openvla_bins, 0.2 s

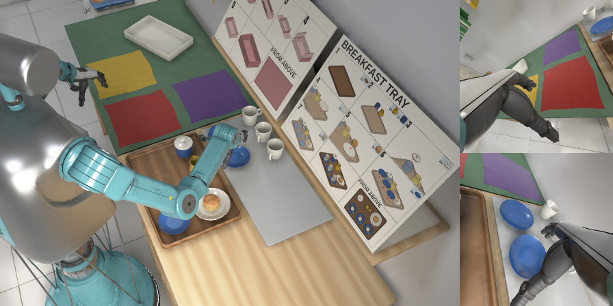R 13 4 1734, -2 69 72, 42 -65 63, 96, tips 15 -32 111, 21 124 112, 4 124 114. L -491 -213 1726, 1 64 77, -57 64 -52, 96, tips 15 12 123, 21 -106 124, 4 -106 125. Base. Camera 1392, -1 -64 -77

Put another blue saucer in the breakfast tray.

129 126 133 137 131 126 255 128 129 130 128 130 127 128 129 128 128 128 128 128 128 128 255 128 128 128 128 128 128 128 128 128 128 128 128
